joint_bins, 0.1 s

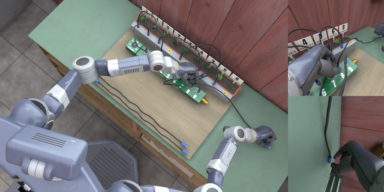R joints 46 73 -101 48 16 -49 26, 659 -553 30, -3 -80 -59, 100 -3 0, 4, tips 15 32 124, 16 61 126, 7 43 73, -10 40 65, -21 39 59. L joints 6 67 -67 52 74 -42 25, 646 -117 91, -12 -55 -83, -94 33 -8, 5, tips 15 -32 124, 16 -61 125, 6 -44 74, -10 -41 66, -22 -39 60. Torso joints 586. Base. Camera 170 -211 1363, 21 17 -96, 64 -77 1

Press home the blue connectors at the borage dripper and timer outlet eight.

120 128 130 118 133 122 132 11 128 128 128 128 128 128 128 128 128 128 128 128 128 128 128 128 128 128 128 128 128 128 14 128 128 128 128 128 128 128 128 128 128 128 128 128 128 128 128 128 128 128
